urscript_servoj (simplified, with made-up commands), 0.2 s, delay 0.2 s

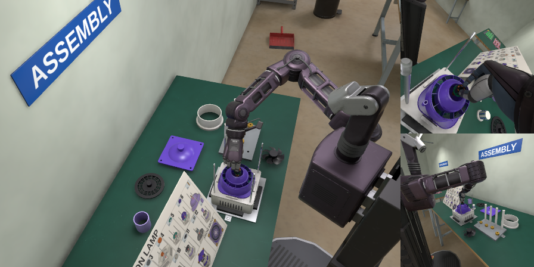R joints 104 21 -108 109 131 -48 -52, 345 76 176, -4 -1 -100, -52 85 1, 3, tips 13 27 104, 14 48 105, 5 37 56, -8 35 50, -18 34 45. Torso joints 645. Base. Camera -56 643 1124, 48 -47 -74, -73 -68 -3
servoj([1.8187, 0.3584, -1.8855, 1.8969, 2.2833, -0.8352, -0.9103])
rq_move(247)
set_thumb([0.013, 0.027, 0.104])
set_index([0.014, 0.048, 0.105])
set_middle([0.005, 0.037, 0.056])
set_ring([-0.008, 0.035, 0.050])
set_little([-0.018, 0.034, 0.045])
set_torso([0.645])
set_base([0.000, 0.000, 0.0000])

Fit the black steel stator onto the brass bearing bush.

servoj([1.8196, 0.3573, -1.8890, 1.9003, 2.2736, -0.8295, -0.9063])
rq_move(255)
set_thumb([0.013, 0.031, 0.103])
set_index([0.014, 0.046, 0.104])
set_middle([0.006, 0.037, 0.057])
set_ring([-0.008, 0.034, 0.051])
set_little([-0.017, 0.034, 0.046])
set_base([0.000, 0.000, 0.0001])
